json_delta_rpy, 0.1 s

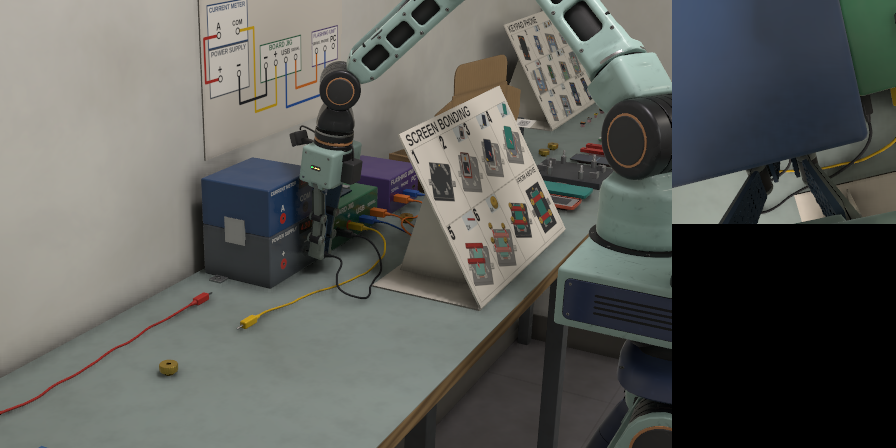R 567 -29 49, 13 0 -99, -1 -100 0, 11. Base. Camera -245 1341 659, 47 -82 -34, -87 -50 0

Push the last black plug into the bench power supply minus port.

{"arm": {"position": {"x": 5.2, "y": 0.0, "z": -0.3}, "grip": 0.00}}
